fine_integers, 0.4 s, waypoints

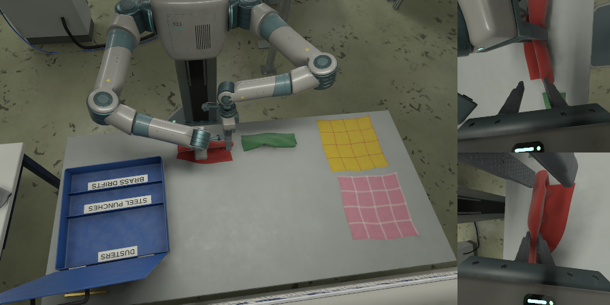R 503 -8 925, -39 -1 -92, 92 1 -39, 16. L 523 112 979, 26 1 -97, -97 0 -26, 53. Base. Camera 1105 12 2045, -45 8 -89, 11 99 4
50316,-761,92515,-19996,-20151,4104,1609,52304,11177,97922,-20826,20708,-2620,5294,0,0,0

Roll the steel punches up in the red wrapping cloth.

50145,-689,92880,-18000,-18195,6715,805,50204,8117,97248,-19027,19038,-5421,5694,3,1,-4
